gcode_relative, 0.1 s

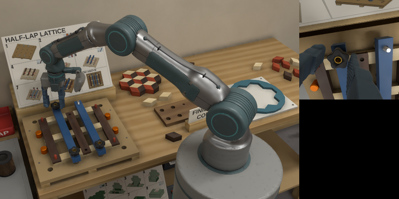R 617 412 99, 0 0 -100, -43 -90 0, 47. Base. Camera -655 604 1077, 72 -34 -60, -41 -91 2

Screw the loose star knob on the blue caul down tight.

G91 G1 X4.8 Y0.2 Z-0.5 A0.1 B0.2 C12.4 S46.6
